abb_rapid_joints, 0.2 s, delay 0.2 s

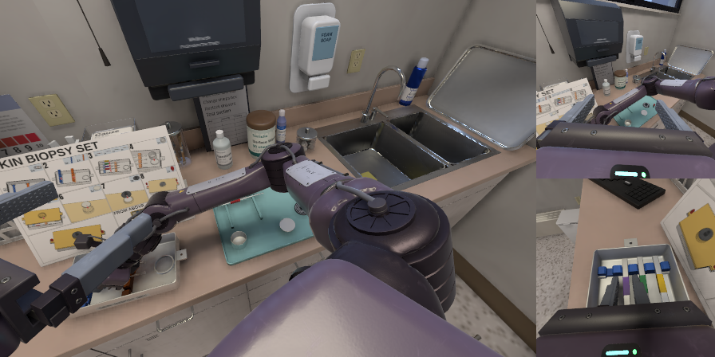R joints 61 35 -84 90 -29 -14 -110, 575 18 33, 42 59 -69, 81 -58 0, 23. L joints 62 23 -20 144 -84 -13 -65, 329 -65 442, 33 -90 -29, -94 -33 -5, 110. Torso joints 822. Base. Head -53 45. Camera 106 -65 625, 43 -56 -71, -79 -61 0
T_ROB_R: MoveAbsJ [60.6,35.5,-84.5,90.5,-29.1,-13.6,-109.8], vmax, fine, tool0;
T_ROB_R: g_MoveTo 23.1;
T_ROB_L: MoveAbsJ [62.5,22.6,-20.3,144.5,-83.9,-13.0,-64.5], vmax, fine, tool0;
T_ROB_L: g_MoveTo 110.0;
Set_torso [821.6];
Set_base [0.0,0.0,0.0];
Set_head [-52.6,45.1];

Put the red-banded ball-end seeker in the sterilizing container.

T_ROB_R: MoveAbsJ [63.7,39.4,-81.8,96.3,-34.4,-13.9,-105.8], vmax, fine, tool0;
T_ROB_L: MoveAbsJ [62.6,22.5,-20.4,144.5,-84.0,-13.1,-64.4], vmax, fine, tool0;
Set_base [0.1,0.2,0.0];
